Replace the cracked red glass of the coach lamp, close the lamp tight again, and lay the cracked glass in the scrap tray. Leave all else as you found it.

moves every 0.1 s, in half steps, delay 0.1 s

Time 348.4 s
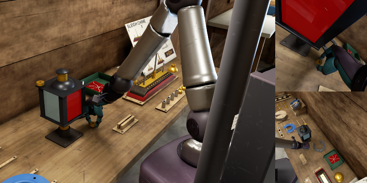C528 R466654483500600500417500556009t515529624i516562625m507544564r490541557l479541552e533528449

R502368500
R500358500i501488496r500501499
R500352500
R502350499
R503352497
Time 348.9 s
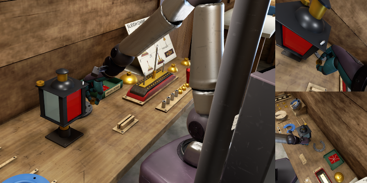C528 R466626483500600500417500556010t515529624i515562625m507545563r490542556l478541551e542519425

R500354492
R488360474
R476370455
R467396440
R466426436
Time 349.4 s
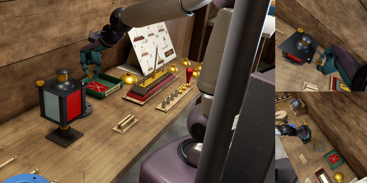C528 R463599477500600500417500556010t515529624i515562625m507545563r490542556l478541551e553517414

R475470453
R486506472
R496520491
hold
hold
